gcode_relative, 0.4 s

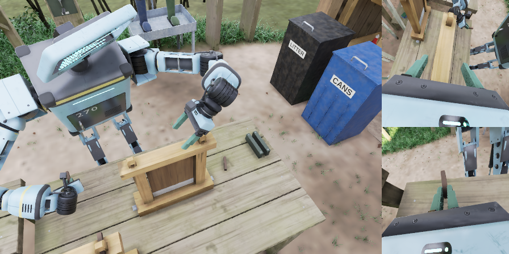R 231 -262 65, -82 4 -57, 4 100 0, 11. L 531 178 425, -15 -66 -73, -97 22 0, 82. Base. Camera 958 -55 1071, -53 34 -78, 55 83 -1

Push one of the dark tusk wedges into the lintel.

T1 G91 G1 X0.0 Y0.0 Z0.0 A0.0 B0.0 C0.0 S1.2
M100 (base) -7.2 39.9 -2.5
